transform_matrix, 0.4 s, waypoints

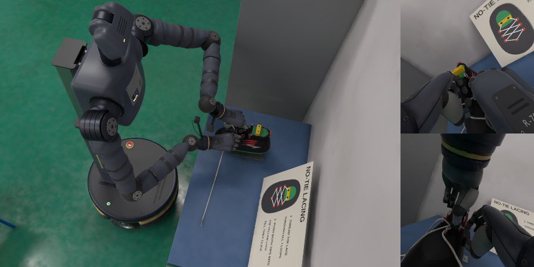R 551 29 113, 62 40 -67, 74 1 68, 0, tips 17 38 106, 19 51 108, 7 45 63, -10 42 56, -22 42 51. L 540 60 129, 22 1 -98, -97 -13 -22, 4, tips 17 -33 106, 18 -62 108, 6 -43 73, -10 -41 63, -21 -39 58. Base. Camera 519 -817 1637, -8 48 -87, 97 23 4
right matrix: -0.279 0.735 0.618 0.551 0.914 0.006 0.405 0.029 0.294 0.678 -0.674 0.113; gripper: 0.000; thumb: 0.017 0.038 0.106; index: 0.019 0.051 0.108; middle: 0.007 0.045 0.063; ring: -0.010 0.042 0.056; little: -0.022 0.042 0.051
left matrix: 0.124 -0.967 0.222 0.540 -0.992 -0.126 0.006 0.060 0.023 -0.221 -0.975 0.129; gripper: 0.004; thumb: 0.017 -0.033 0.106; index: 0.018 -0.062 0.108; middle: 0.006 -0.043 0.073; ring: -0.010 -0.041 0.063; little: -0.021 -0.039 0.058
base: 0.000 0.000 0.000

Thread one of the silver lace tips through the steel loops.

right matrix: -0.307 0.644 0.701 0.555 0.927 0.035 0.373 0.011 0.215 0.765 -0.607 0.112; thumb: 0.019 0.045 0.102; index: 0.021 0.042 0.103; middle: 0.006 0.045 0.063; ring: -0.010 0.043 0.056; little: -0.021 0.041 0.051
left matrix: 0.103 -0.940 0.325 0.541 -0.989 -0.131 -0.064 0.050 0.103 -0.315 -0.944 0.135; thumb: 0.017 -0.032 0.106; index: 0.018 -0.061 0.108; middle: 0.006 -0.044 0.074; ring: -0.010 -0.041 0.065; little: -0.021 -0.039 0.059
